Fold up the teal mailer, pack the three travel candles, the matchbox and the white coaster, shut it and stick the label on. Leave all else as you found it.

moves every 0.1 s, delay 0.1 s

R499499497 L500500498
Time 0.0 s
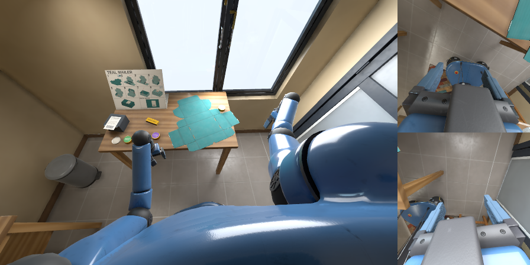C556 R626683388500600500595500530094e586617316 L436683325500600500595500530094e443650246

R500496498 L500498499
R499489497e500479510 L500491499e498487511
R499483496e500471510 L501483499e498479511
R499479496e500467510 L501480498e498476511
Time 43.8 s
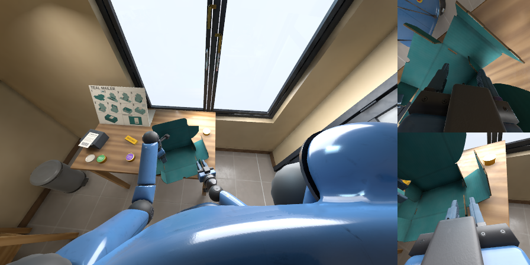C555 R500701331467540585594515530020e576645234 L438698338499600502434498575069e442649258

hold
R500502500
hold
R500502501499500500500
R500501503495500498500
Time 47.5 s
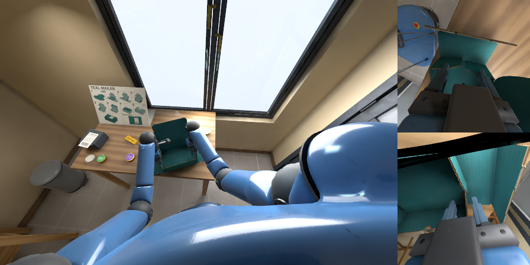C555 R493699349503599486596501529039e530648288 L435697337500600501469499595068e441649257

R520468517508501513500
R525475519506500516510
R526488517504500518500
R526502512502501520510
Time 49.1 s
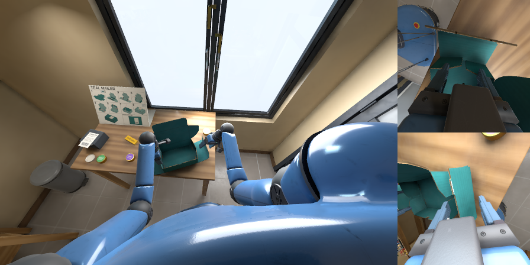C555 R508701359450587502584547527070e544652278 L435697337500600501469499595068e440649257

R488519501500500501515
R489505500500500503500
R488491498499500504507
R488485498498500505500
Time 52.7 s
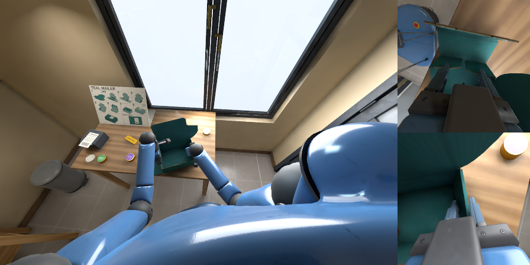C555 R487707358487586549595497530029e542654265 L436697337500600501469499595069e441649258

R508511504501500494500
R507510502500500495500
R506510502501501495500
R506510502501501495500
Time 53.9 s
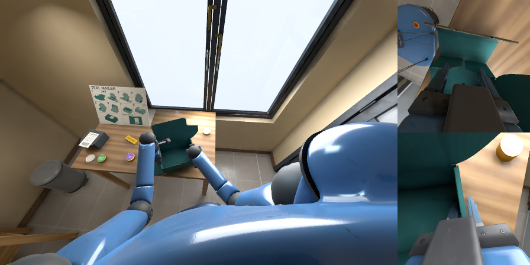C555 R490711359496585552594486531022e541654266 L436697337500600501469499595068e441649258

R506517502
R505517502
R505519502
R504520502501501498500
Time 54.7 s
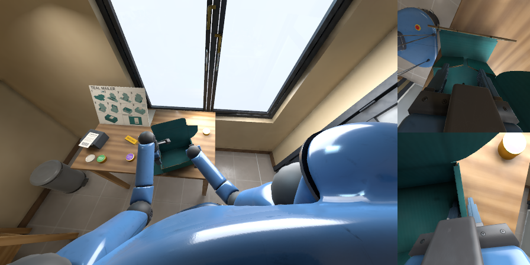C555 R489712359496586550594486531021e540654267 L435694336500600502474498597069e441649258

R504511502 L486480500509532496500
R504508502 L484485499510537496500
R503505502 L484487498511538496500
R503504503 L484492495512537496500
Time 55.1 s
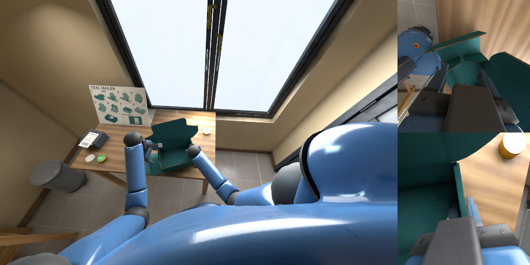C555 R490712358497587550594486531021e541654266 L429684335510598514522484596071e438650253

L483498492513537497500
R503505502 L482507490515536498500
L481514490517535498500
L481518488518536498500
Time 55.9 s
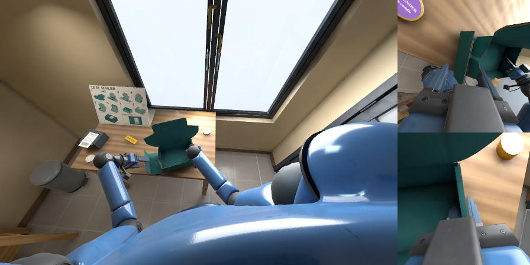C555 R490712358498586551594485530021e541654266 L415691326540587531584452526071e434652242

L501500501500500501500
L502503502
L508516508
L515528515
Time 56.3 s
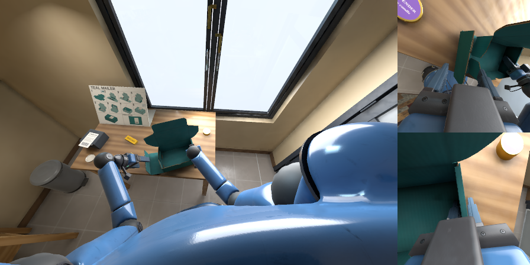C555 R490712358498586551594485530021e541654266 L416692327539587531584453526071e434652242

L516531515
L514529512500500500505
L512525509
L510519508500500500514
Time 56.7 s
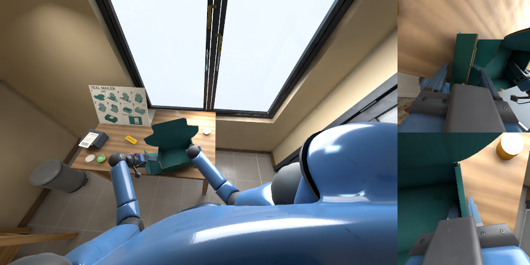C555 R490712358498586551594485530021e541654266 L422705333539587530584453526071e435652243

L509505506501500498500
L510491505502500496507
L510484504502500495500
L510482504501500494500
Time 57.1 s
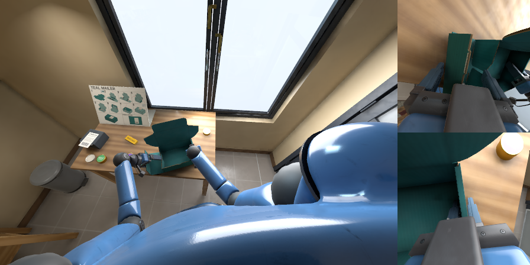C555 R490712358498586551594485530021e541654266 L427705335543585532582449525092e435652244

L512481504502500493500
L515479505503500492500
L516480505502500491500
L515482506502500491500
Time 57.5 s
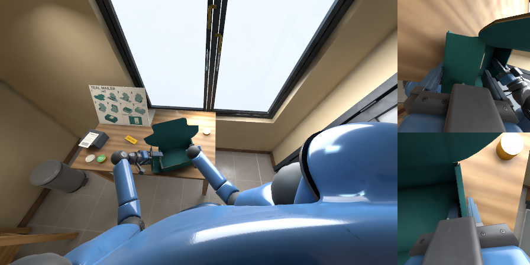C555 R490712358498586551594485530021e541654266 L432696337551578535576440523092e435652244

L515485506503500491500
L516488506502500493492
L516491505501500495500
L516494505501500497467
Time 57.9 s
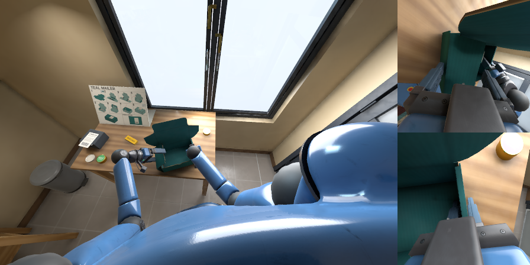C555 R490712358498586551594485530021e541654266 L439690339560571537569431522092e435652244

L509501502500500500500
L500507499499500503500
L495510497499500503500
L496510498499500501500
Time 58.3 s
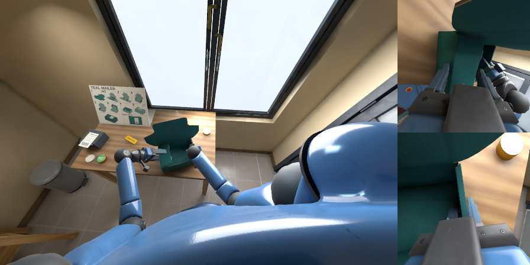C555 R491712358497586551594485530022e541654266 L441691339558572537570432521061e436652244

L497507499499500501496
L499503500
L501502501500499504500
L502503501499498510500
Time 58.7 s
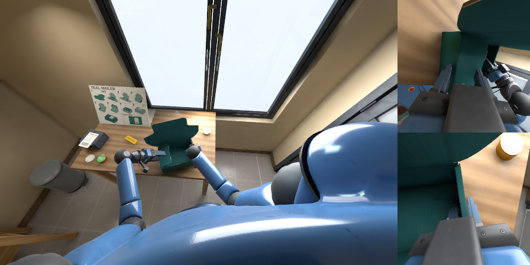C555 R490712358498586551594485530021e541654266 L440693338557574536572434522055e436652243

L502504501499498515500
L502505503499497517500
L502506503499497517500
L502506503500497517500
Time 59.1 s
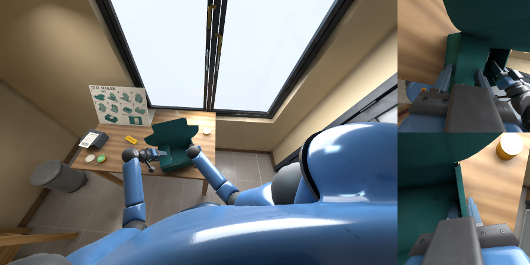C555 R490712359498586551594485530021e541654266 L441695339537585537584452526055e439653241

L501506503500498517500
L501508503500499517500
L501509503500499517500
L500509503500498518500
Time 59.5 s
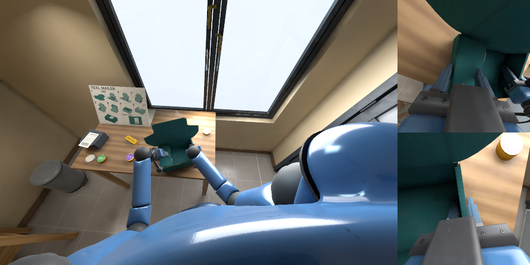C555 R490712358498586551594485530021e541654266 L441698340512592538593476528055e442653239

L499510503502498517480
L496513504505499515500
L494516503507500511472
L493517502506500507500
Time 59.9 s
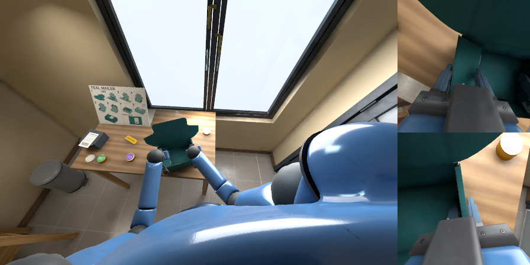C555 R490712358498586551594485530021e540654266 L440703341488590543595498530048e443654237

L492517501504500505478
L490518500501500505500
L490519500498500506500
L491516500497499506500
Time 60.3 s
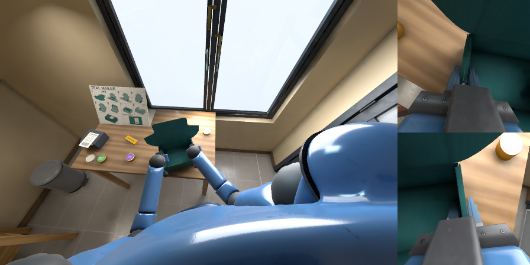C555 R490712359498586551594485530021e540654267 L436708341481586547596505529021e443654234

L493510499498499505500
L494509498498499504500
L495509498498499504500
L494509498498500504500
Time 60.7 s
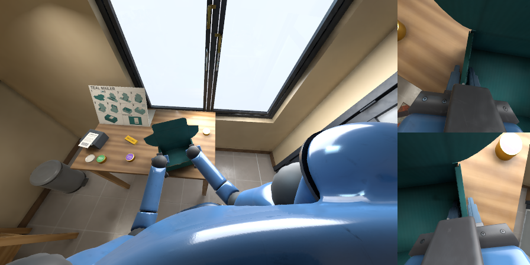C555 R490712359498586551594485530021e540654266 L434711341476586546595511529021e443654235

L495509498498500503500
L495509498
hold
hold
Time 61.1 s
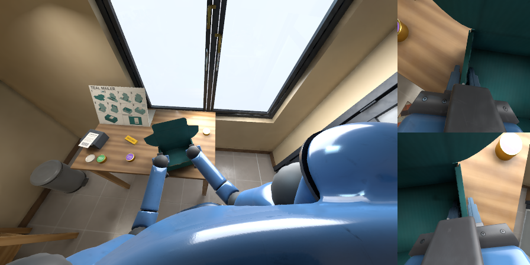C555 R490712359498586551594485530021e540654266 L434711341473585545595515529021e443654236

hold
L495511499
L495514499
L496515499
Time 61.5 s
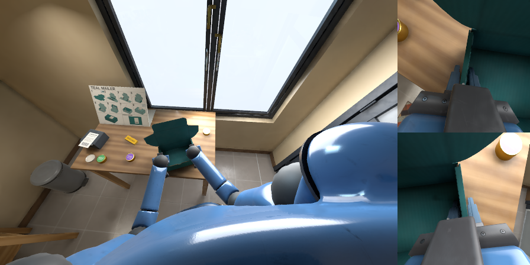C555 R490712359498586551594485530021e540654267 L434711341473586544595515529021e443654236

L496517499
L497517499
L497518500500500501500
L498519500
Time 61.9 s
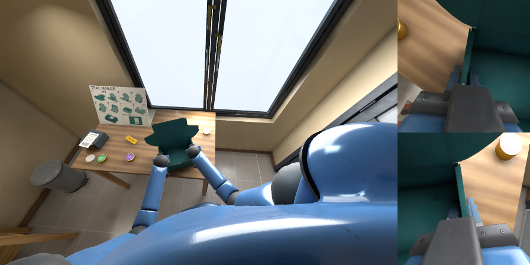C555 R490712359498586551594485530021e540654267 L434712342473586544594515529021e443654237

L498520500
hold
hold
L497515500
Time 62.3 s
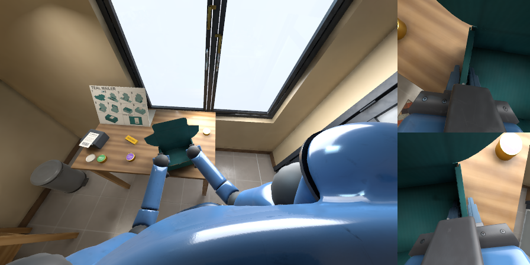C555 R490712360498586551594485530021e540654267 L434713342473586543594515529022e443654238

L497510500
L497506501
L498503501
L498503502
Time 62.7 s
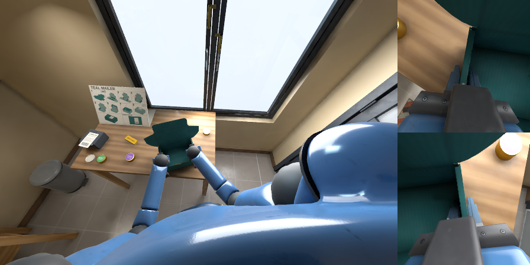C555 R490712359498586551594485530021e540654266 L434712341473587542594515529022e443654237

hold
hold
R501504501501501500500 L498502502502501501500
R500502502501502500500 L498500503502502501500
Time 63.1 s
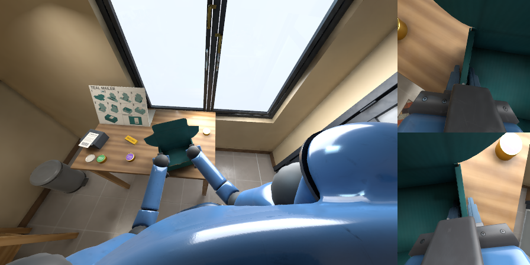C555 R490712359498586551594485530021e540654266 L434712341473586543594515529021e443654237

R499502501501503500500 L496500505502503501500
R497502499501504500500 L494501506501504501500
R495502496501507500500 L491501509501507501500
R494502494501509499500 L489501512501509501500
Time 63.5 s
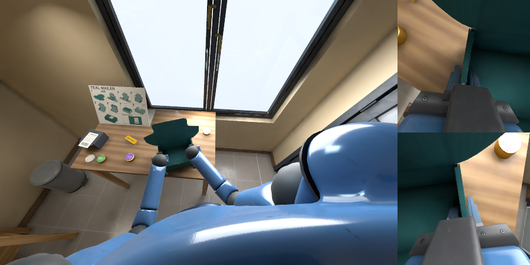C555 R489711358500586551596485525021e540654266 L433712342475586544596515525021e443654237

R492502493501511499500 L487501514501511501500
R490502491501513500500 L485501516501512501500
R489502491501513500500 L485501517501512501500
R489503490501513499500 L487501516501512500500
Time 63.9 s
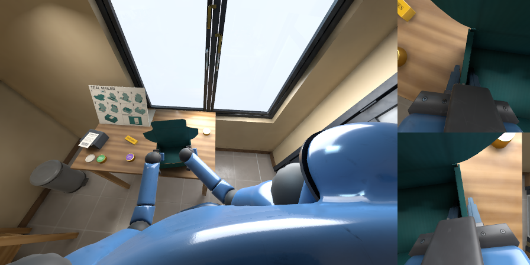C555 R486711354509586551599485508021e537653268 L427712349483586548599515508021e442653240

R489503491500512499500 L488501515501511501500
R490503492500510500500 L490502513501510501500
R492503494501507500500 L493502510501507501500
R495503496500505499500 L496502506501504501500
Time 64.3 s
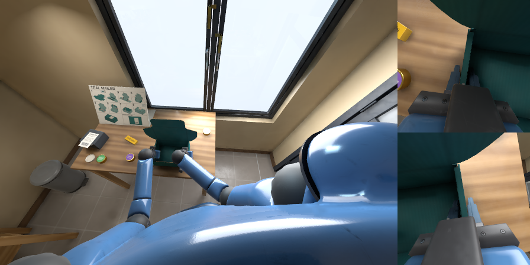C555 R481712351517586549599485492021e532652271 L423712355491586551599515492021e440652246

L498502504
hold
hold
R499497501501500505511 L502497501500500495511
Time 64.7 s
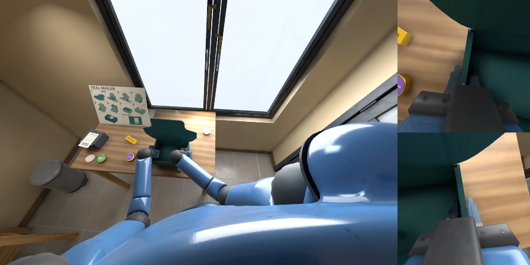C555 R480712350519586548598485489021e530652272 L422711356493586551598515489021e439652248

R498490501502500511500 L504490501499500489500
R497478500501500511500 L503477500499499490500
R498466497499500507500 L502465496498499493500
R499458493496500504500 L501457493495500497500
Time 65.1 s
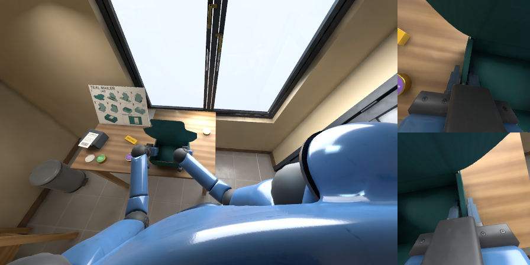C555 R479704349507587549599498489020e535653268 L423704355504587549599502489028e438651248

R503458492495500502526 L498458492494500499509
R521474497496500500500 L489475494495500500500
R540493501497500500527 L480494495496500501508
R548501503 L477502496496500501500
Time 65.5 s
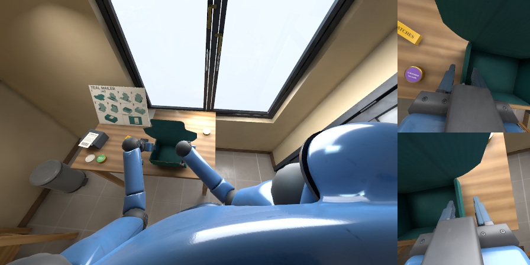C555 R486690348504590544599500490053e537653267 L420691352505590543599500489047e437651250

R549501504499501500517 L477503496497500500508
R545501508 L477505495497500500500
R539502513 L476507495497500501508
R530503521499500499500 L476507496497500501500
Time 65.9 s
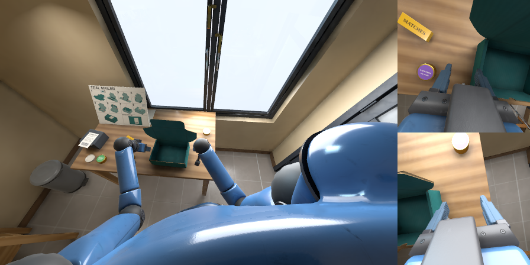C555 R506691351504591542599501489076e545654260 L409692350505592538599500489063e434650253

R523504529498500499500 L477508496497500500506
R515505538497500500500 L477509496497500500500
R509506543497500500500 L477508495497500501505
R506506546498500500500 L478508495497500501500
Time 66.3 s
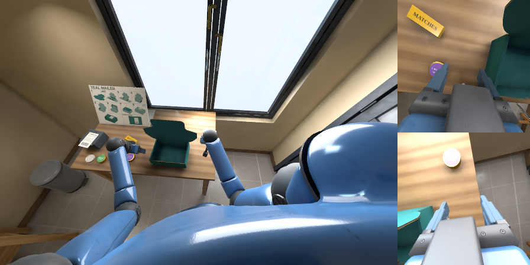C555 R515693365504592539599500489076e543654267 L399696348504594534599500489076e430648256

R505506547498500500500 L478507495497499501500
R503507547497500500500 L477507495497500501500
R499509545496500500500 L477507495496500500500
R492513542494500501500 L477506496497500500500
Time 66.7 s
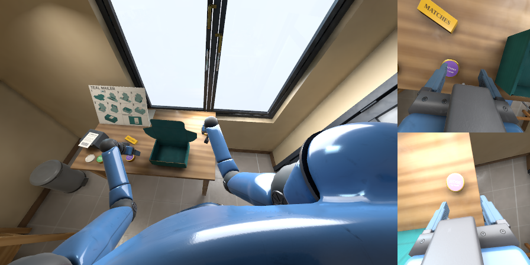C555 R517696386504594534599500489076e538649287 L389700346503596529599500489076e426647258

R486515537492500501500 L479505496497500501500
R490510522 L487503497
R496503507
R499500499500500501500 L500499499
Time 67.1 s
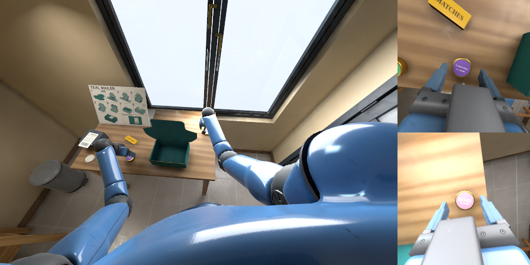C555 R514702399503597526599499489076e533640306 L382702344503597526599500489076e422644260

hold
hold
hold
hold
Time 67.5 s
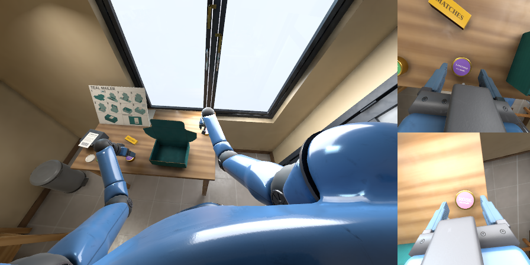C555 R513701399502597526599500489076e533640307 L382701345503597526599500489076e422644261

hold
L500499501
hold
L500500500
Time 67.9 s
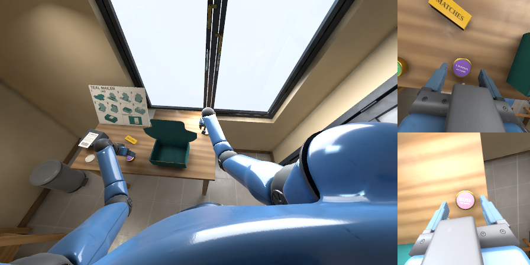C555 R513701399502597526599500489076e533640306 L382701345503597526599500489076e422644261

hold
hold
L498513500
L497525499
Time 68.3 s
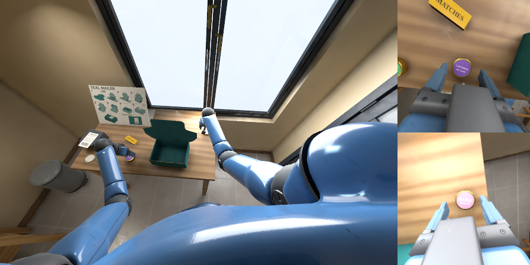C555 R513702399502597526599500489076e533640306 L381702345503596526599500489076e422644261

L498526499
L499520500
L500513500
L500507500
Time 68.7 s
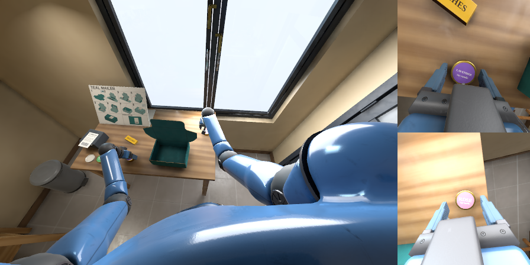C555 R513701399502597526599500489076e533640306 L381713345503597526599500489076e421644262

hold
hold
L501499499500500500479
hold
L500500500
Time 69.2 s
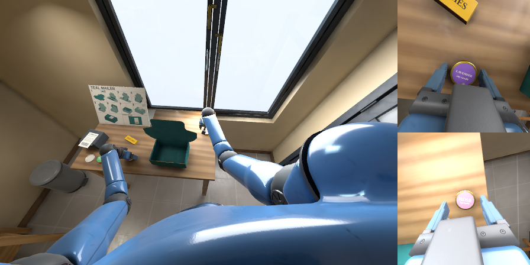C555 R513701399502597526599500489076e533640306 L381714345503597526599500489076e421644263

hold
hold
hold
hold
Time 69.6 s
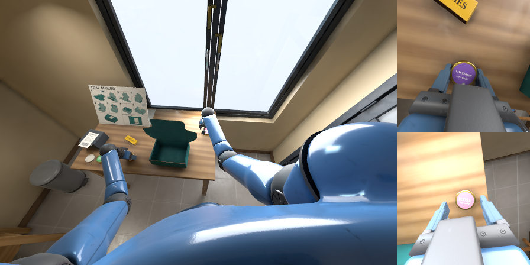C555 R513701399502597526599500489076e533640306 L381714345503597526599500489057e421643263

hold
L500500500500500500497
L500499500
L500493499
L501484499
L504470500
L510460501
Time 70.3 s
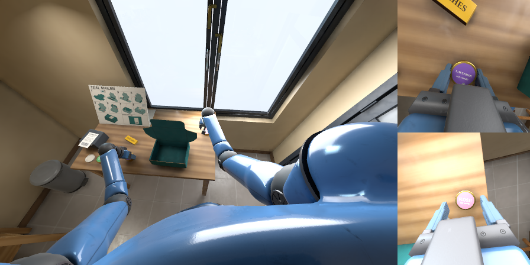C555 R513702399502597526599500489076e533640306 L381711345503597526599500489057e421644262

L522461502
L535468502
L544479499
L547488496
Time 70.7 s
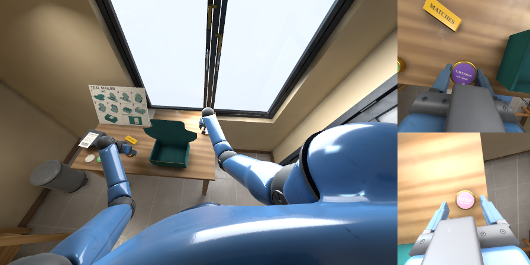C555 R513701399502597526599500489076e533640306 L390694345502596526599500489057e426646260

L549494494
L551497494
L551499495
L550499496
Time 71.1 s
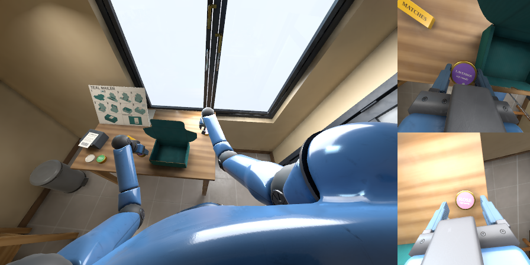C555 R513701399502597526599500489076e533640306 L412691343502597526599501489057e434650253

L550498500
L547497503
L529497503
hold
